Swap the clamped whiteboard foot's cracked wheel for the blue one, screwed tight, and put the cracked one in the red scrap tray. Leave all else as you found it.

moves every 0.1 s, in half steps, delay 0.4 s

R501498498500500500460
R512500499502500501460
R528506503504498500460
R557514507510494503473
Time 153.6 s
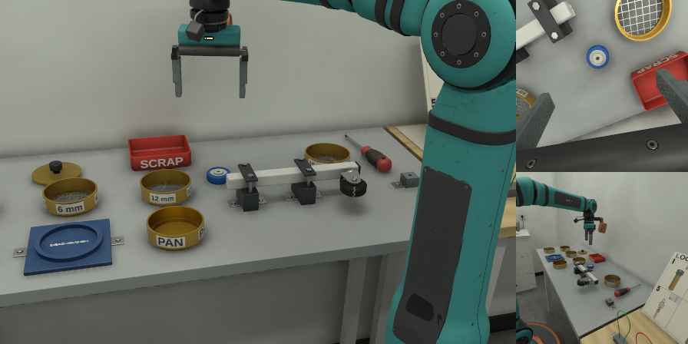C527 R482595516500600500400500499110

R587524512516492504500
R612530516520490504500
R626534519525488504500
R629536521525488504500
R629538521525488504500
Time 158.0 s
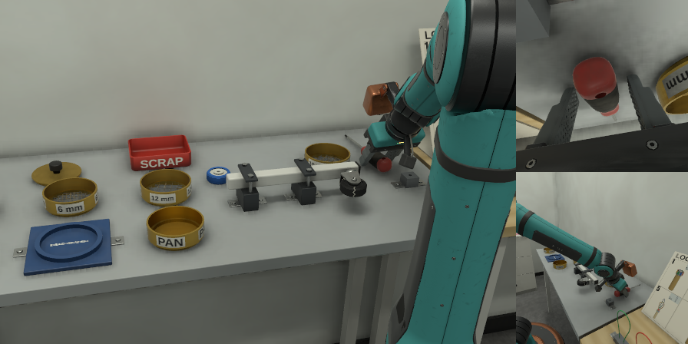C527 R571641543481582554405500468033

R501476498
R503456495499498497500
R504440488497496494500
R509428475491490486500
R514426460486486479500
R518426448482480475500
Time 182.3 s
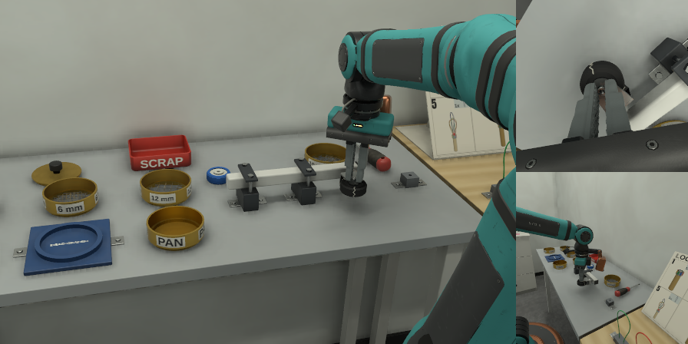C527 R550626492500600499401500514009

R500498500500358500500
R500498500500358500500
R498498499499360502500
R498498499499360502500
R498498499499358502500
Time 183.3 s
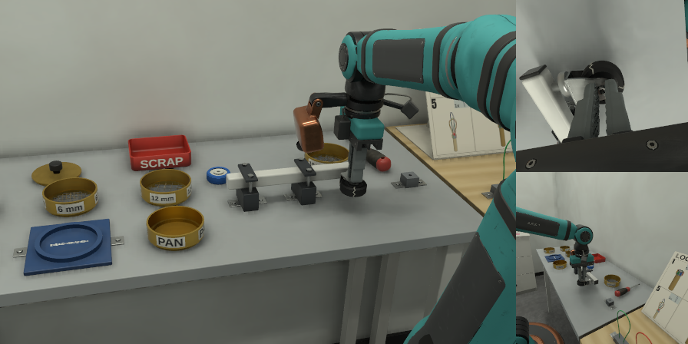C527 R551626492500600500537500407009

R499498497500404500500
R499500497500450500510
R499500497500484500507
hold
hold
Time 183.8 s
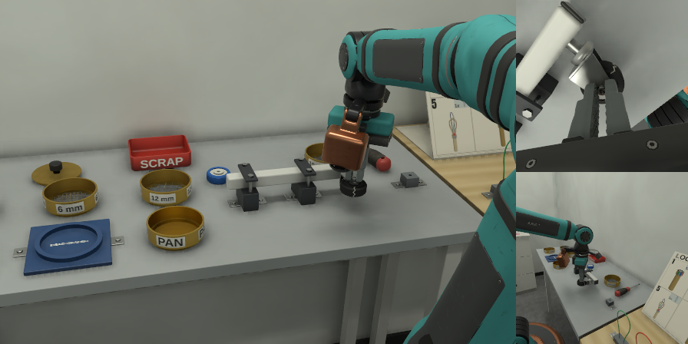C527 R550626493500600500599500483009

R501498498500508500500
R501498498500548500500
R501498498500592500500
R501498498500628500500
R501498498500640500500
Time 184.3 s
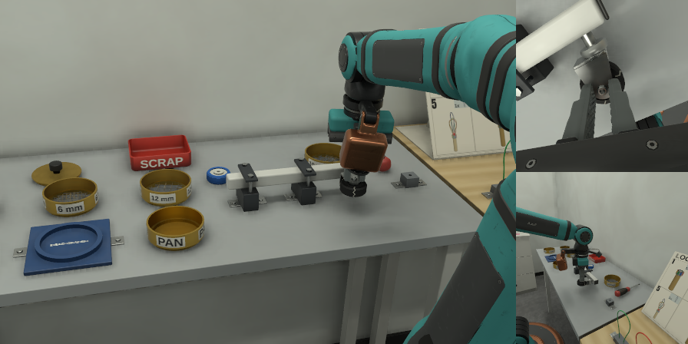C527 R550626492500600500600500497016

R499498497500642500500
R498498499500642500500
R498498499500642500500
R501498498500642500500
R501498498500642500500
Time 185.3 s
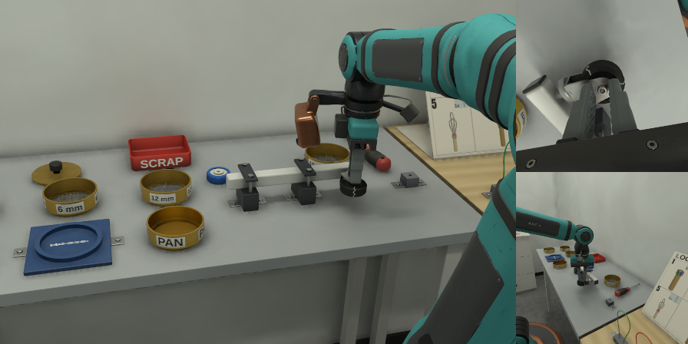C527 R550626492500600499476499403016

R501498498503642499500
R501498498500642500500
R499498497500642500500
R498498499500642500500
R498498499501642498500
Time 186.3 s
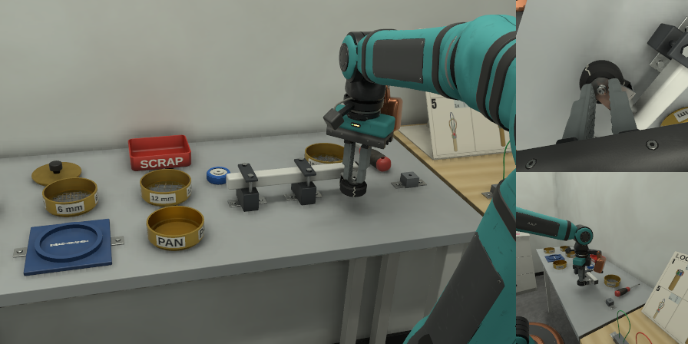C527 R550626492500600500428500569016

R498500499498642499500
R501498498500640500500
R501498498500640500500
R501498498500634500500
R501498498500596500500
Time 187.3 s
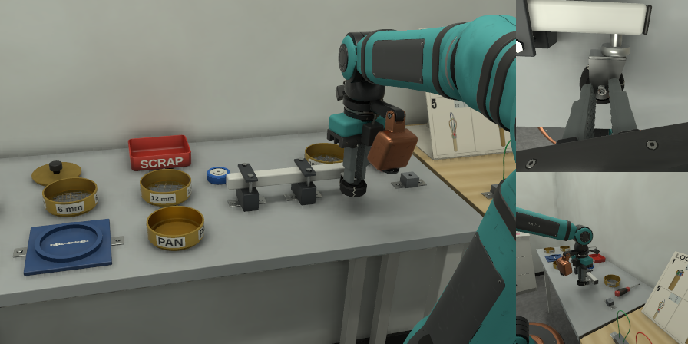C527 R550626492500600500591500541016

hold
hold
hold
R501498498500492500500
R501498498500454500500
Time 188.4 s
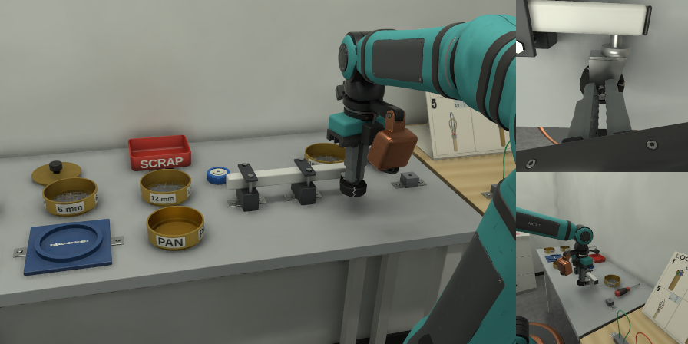C527 R550626492500600500576500565010

R501498498500358500500
R501498498500358500500
R501498498500358500500
R501498498502358501500
R500498500502358501500
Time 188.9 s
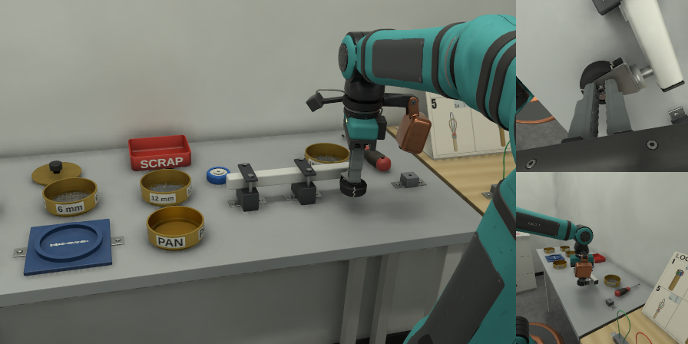C527 R550626492500600500483500598010

R500498500502358501500
R500498500500358500500
R500498500499360502500
R500498500499360502500
R500498500501360503500
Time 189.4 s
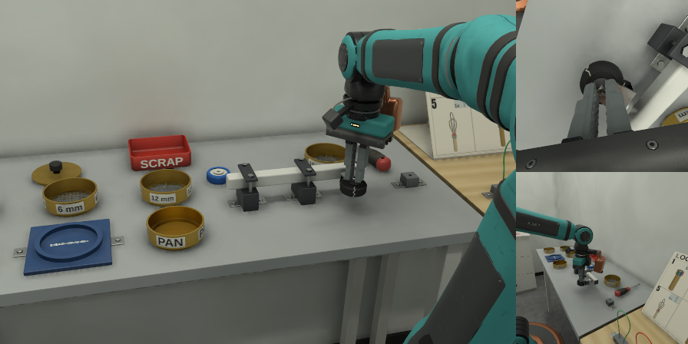C527 R550626492500600500406500534010

R500498500501358503500
R500498500501358503500
R500498500499358502500
R498498499499358502500
R498498499499358502500
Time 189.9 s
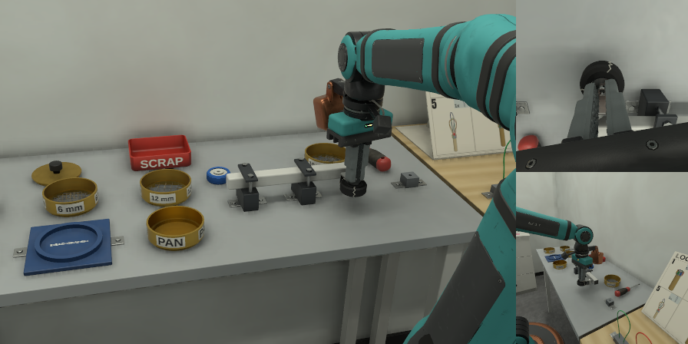C527 R551626492501600500423500436010

R498498499500358500500
R498498499500358500500
R498498499500358500500
R499498497499358502500
R499498497499360502500
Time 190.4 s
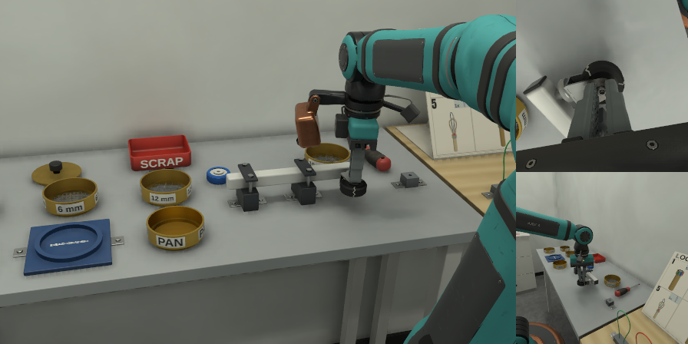C527 R551626492500600500517500401010

R499498497500366500500
R499498497500406500500
R499498497500450500510
R499500497500484500506
hold
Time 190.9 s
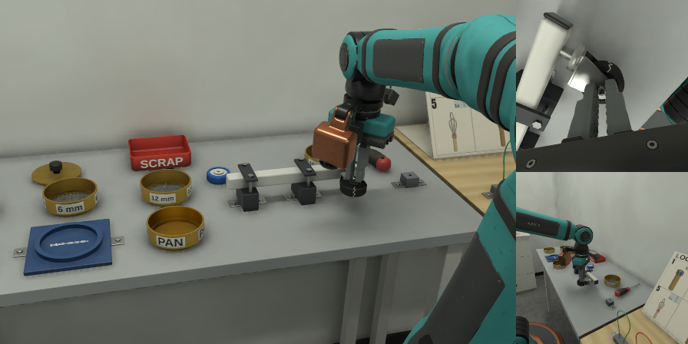C527 R550626492500600500594500465010

hold
R501498498500510500500
R501498498500548500500
R501498498500592500500
R501498498500626500500
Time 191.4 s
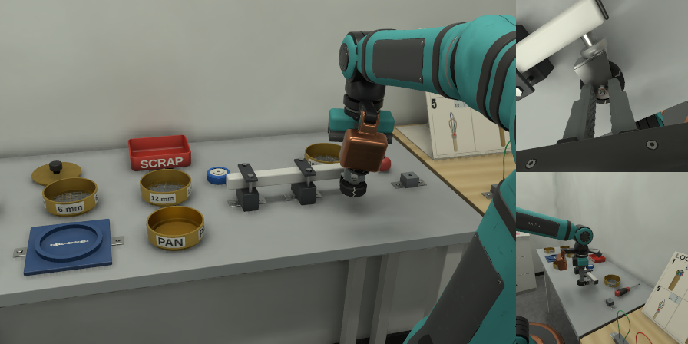C527 R550626492500600500600500497016

R501498498500638500500
R501498498500642500500
R498498499500642500500
R498498499500642500500
R499498497500642500500
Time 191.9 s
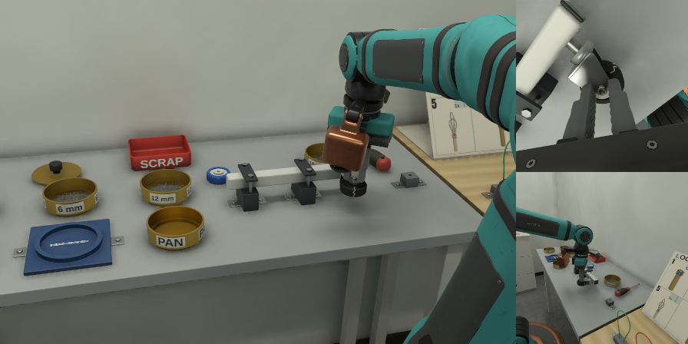C527 R550626492500600500585500447016

R501498498500642500500
R501498498500642500500
R501498498500642500500
R499498497500642500500
R499498497501642498500
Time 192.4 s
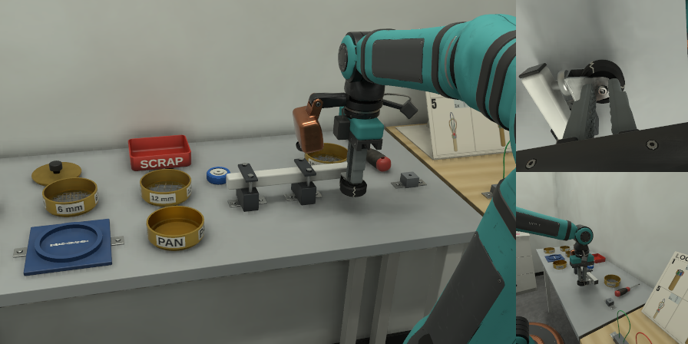C527 R550626492500600500497500400016

R499498497501642498500
R501498498501642498500
R501498498501642498500
R501498498500642500500
R498498499500640500500
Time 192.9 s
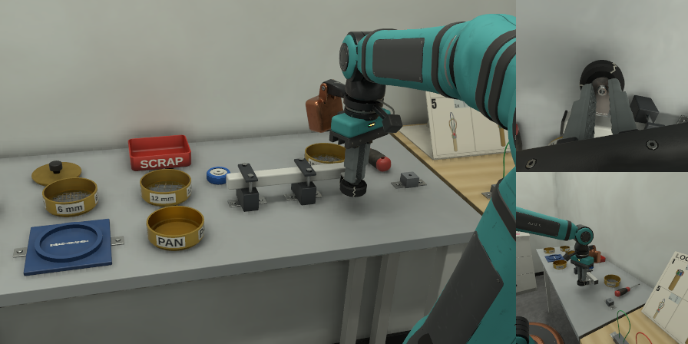C527 R550626492500600499412499453016

R498498499500640500500
R498498499501640498500
R501498498501642498500
R501498498501642498500
R501500498500642500500
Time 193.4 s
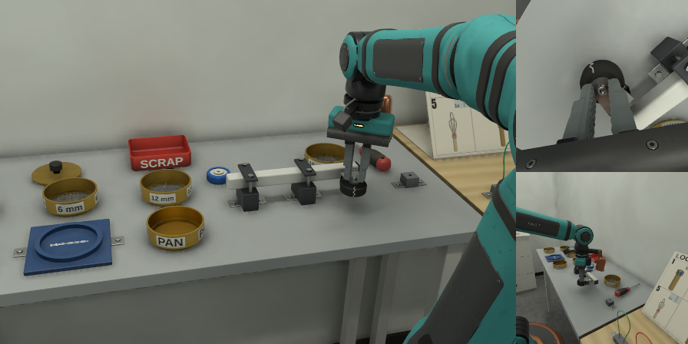C527 R550626492499600500415500553016

R498500499500642500500
R498500499500642500500
R499498497498642499500
R501498498498642499500
R501498498499634502500
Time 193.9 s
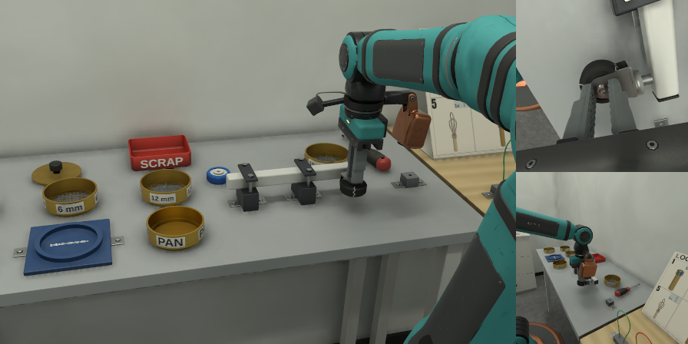C527 R550626492500600500503500600016

R501498498500596500500
hold
hold
hold
hold
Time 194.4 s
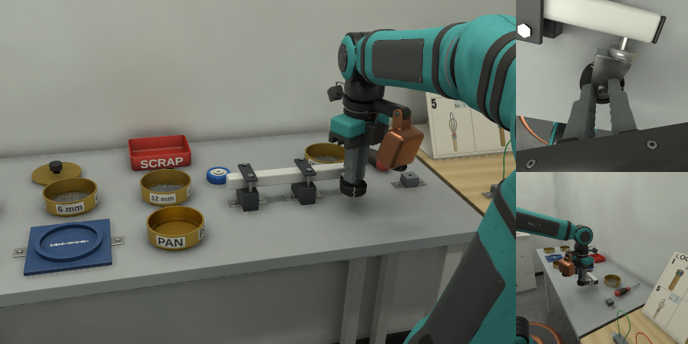C527 R550626492500600500587500549016

R500498500500500500485
hold
hold
hold
R500498500502492501500
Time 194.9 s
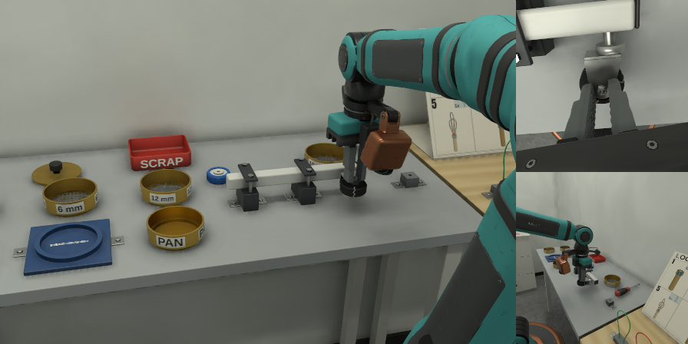C527 R550626492500600500593500538010

R500498500502454501500
R500498500502408501500
R500498500500374500500
R500498500500360500500
R500498500500358500500
R500498500500358500500
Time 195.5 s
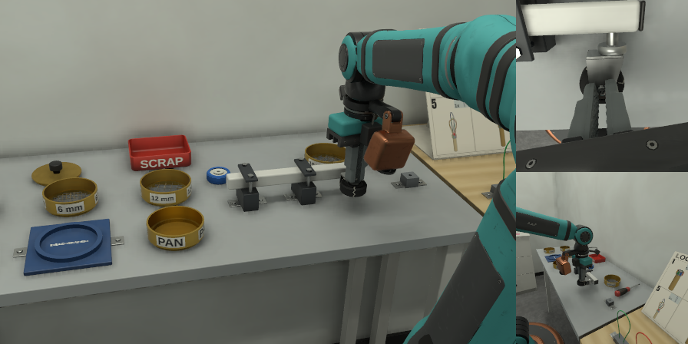C527 R550626492500600500583500557010

R500498500502358501500
R500498500502358501500
R500498500502358501500
R501498498502358501500
R501498498502358501500
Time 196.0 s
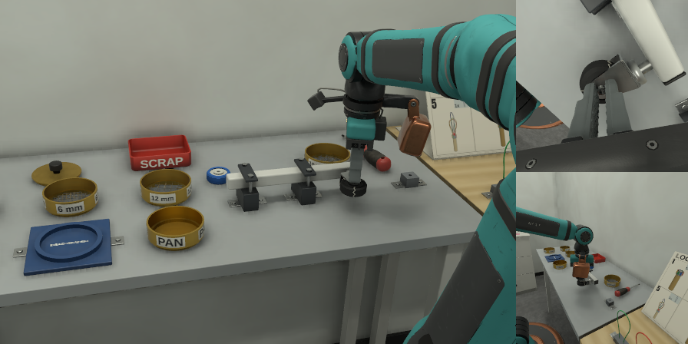C527 R550626492500600499494501600010

R501498498500358500500
R501498498500358500500
R501498498499358502500
R501498498499358502500
R501498498499358502500
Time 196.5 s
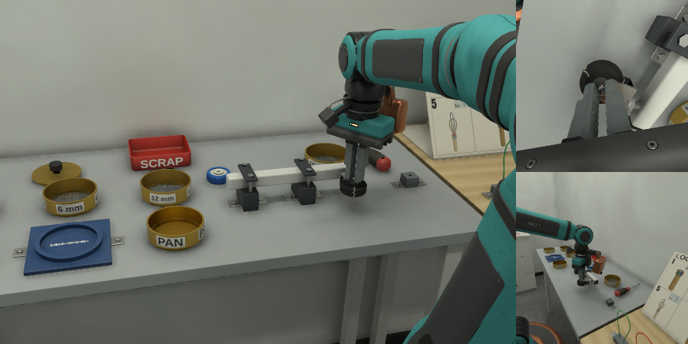C527 R550626492500600500410500544010

R501498498501358503500
R501498498501358503500
R501498498499358502500
R501498498500358500500
R501498498500358500500
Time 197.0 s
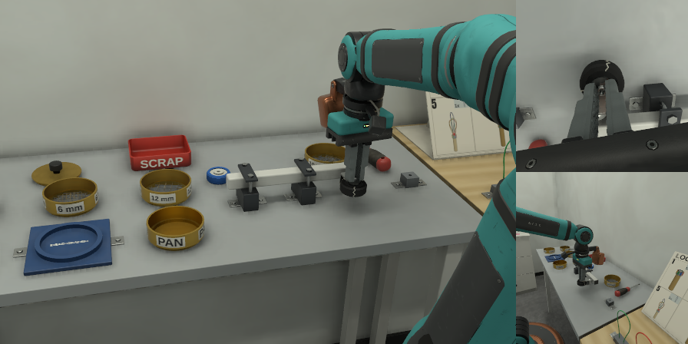C527 R550626492500600500417500444010

R501498498500358500500
R501498498500358500500
R501498498500360500500
R501498498500360500500
R501498498500358500500
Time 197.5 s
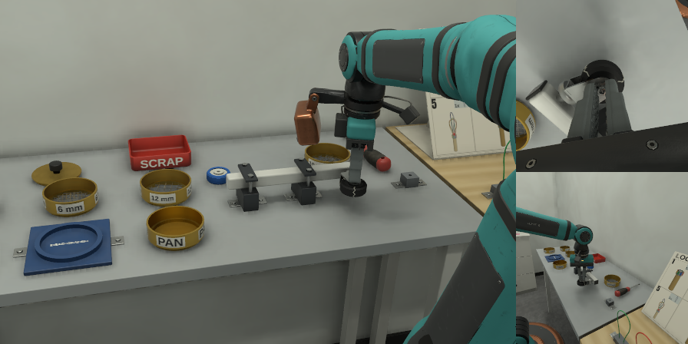C527 R550626492500600500507500400010

R501498498500358500500
R500498500500366500500
R500498500500404500500
R500498500500450500510
R500498500500484500506
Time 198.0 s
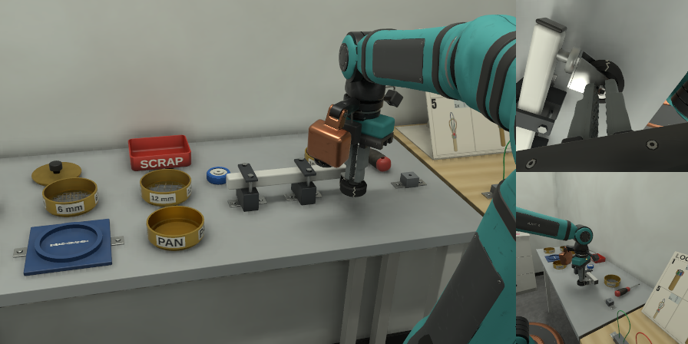C527 R550626492500600500590500456010

hold
hold
R499498497500508500500
R499498497500548500500
R501498498500592500500
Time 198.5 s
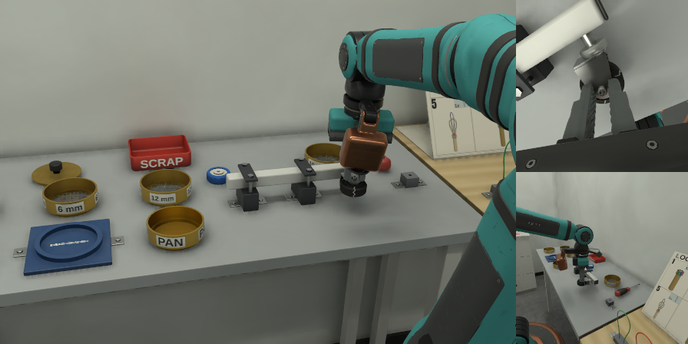C527 R550626493500600500600500497016

R501498498500628500500
R501498498501640498500
R499498497501642498500
R499498497500642500500
R501498498502642501500
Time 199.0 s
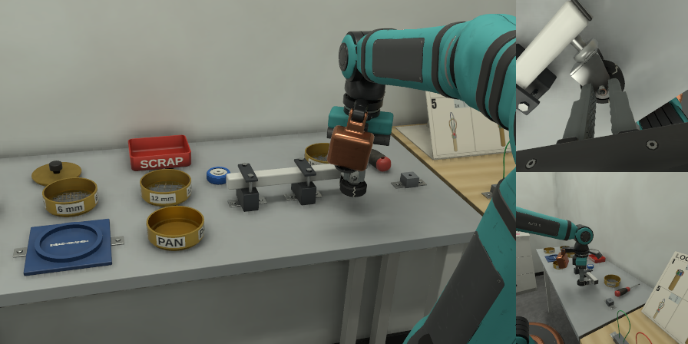C527 R550626492500600499590500456016

R501500498502642501500
R501500498500642500500
R499498497500642500500
R501498498500642500500
R499498497501640498500
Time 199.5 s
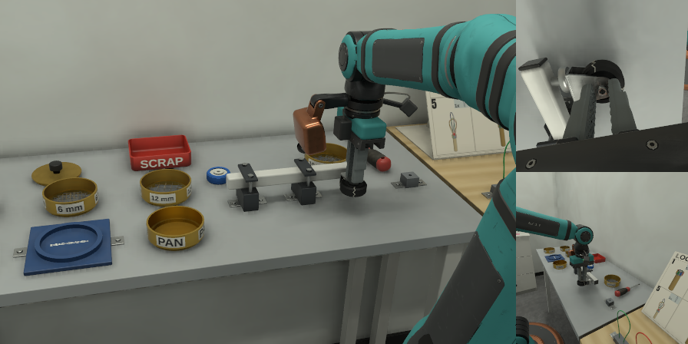C527 R550626492500600500507500400016

R501498498501640498500
R498498499501640498500
R500498500500642500500
R499498497500642500500
R501498498500642500500
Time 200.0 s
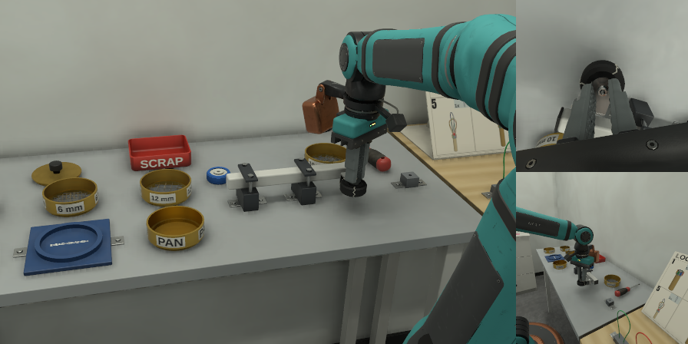C527 R550626492500600499417500444016

R499498497501642498500
R501498498501642498500
R499498497501642498500
R501498498500642500500
R498500499500642500500
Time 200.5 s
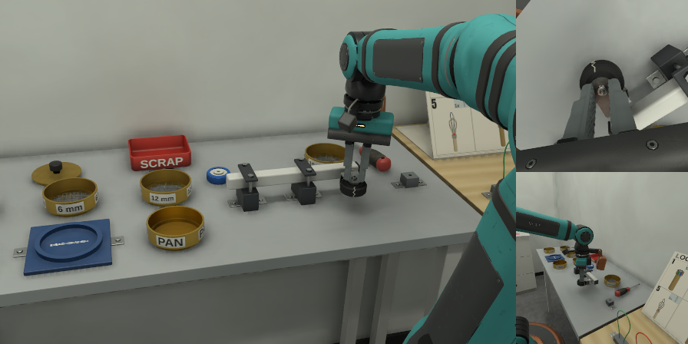C527 R550626492500600499410500543016

R500500500500642500500
R498498499498642499500
R501498498498642499500
R501498498498640499500
R501498498500640500500
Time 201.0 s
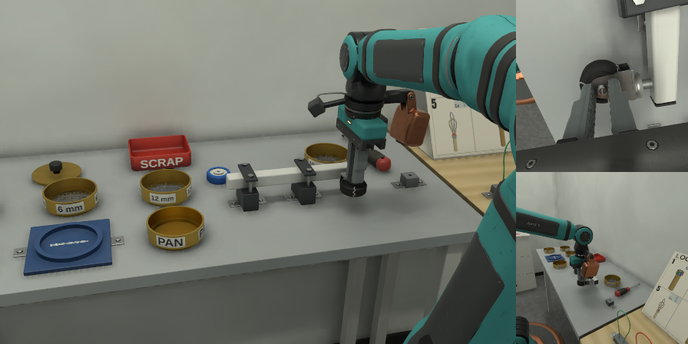C527 R550626492500600500493500600016

R499498497500634500500
R499498497500596500500
hold
R500498500500514500500
R500498500500502500500
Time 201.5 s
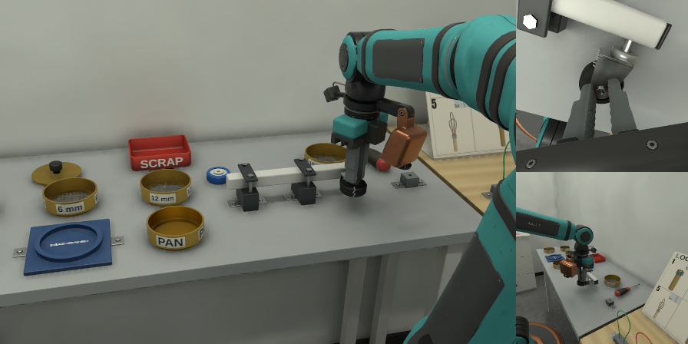C527 R550626492500600500582500557016

hold
hold
R501498498500500500485
hold
hold
hold
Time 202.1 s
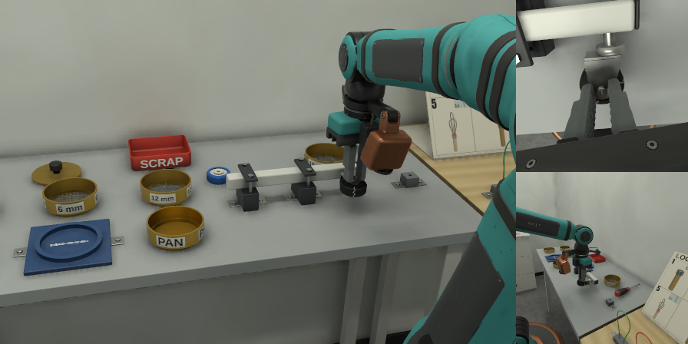C527 R550626492500600500593500538016

R501498498500492500500
R501498498500454500500
R501498498500412500500
R501498498500378500500
R501498498500366500500
